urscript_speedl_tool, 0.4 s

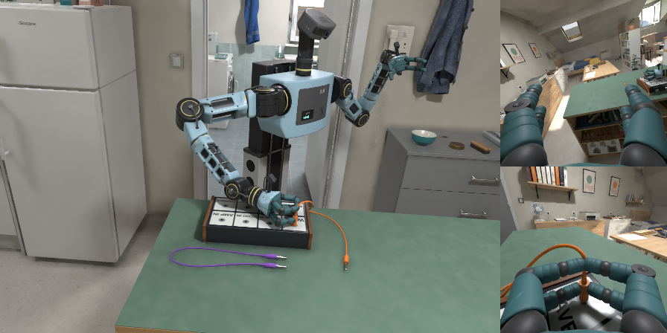R 174 575 942, 85 9 -52, -52 -4 -85, 0, tips 19 -4 108, 19 6 108, -19 11 108, -19 -11 108. L 653 242 1562, 0 7 -100, -96 29 2, 112, tips 19 66 131, 19 -66 131, -19 -66 131, -19 66 131. Base. Camera 1534, 2 41 91, 100 -5 0

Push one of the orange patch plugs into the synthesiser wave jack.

speedl(in_tool([0.000, -0.001, -0.002, 0.00, 0.00, 0.00]), a=5) # right
rq_move(255) # right
set_thumb([0.000, 0.000, 0.000]) # right
set_index([0.000, 0.000, 0.000]) # right
set_middle([0.000, 0.000, 0.000]) # right
set_ring([0.000, 0.000, 0.000]) # right
speedl(in_tool([0.000, 0.001, -0.002, 0.00, 0.00, 0.00]), a=5) # left
rq_move(0) # left
set_thumb([0.000, 0.000, 0.000]) # left
set_index([0.000, 0.000, 0.000]) # left
set_middle([0.000, 0.000, 0.000]) # left
set_ring([0.000, 0.000, 0.000]) # left
set_base([0.000, 0.000, 0.000])
